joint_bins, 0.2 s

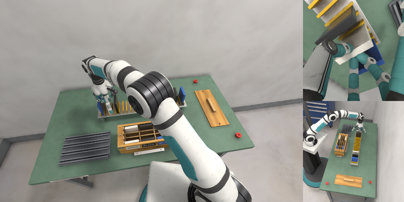R joints -50 49 63 0 68 -55, 496 527 184, 0 0 -100, -27 96 0, 10, tips 0 -14 146, 100 -32 139, 7 11 146, -7 11 146, -100 -33 140. Torso joints 667. Base. Camera 17 199 826, 61 7 -79, 12 -99 0

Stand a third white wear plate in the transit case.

128 128 128 128 128 128 0 128 128 128 125 129 129 128 128 128 128 128 128 128 128 128 128 128 128 128
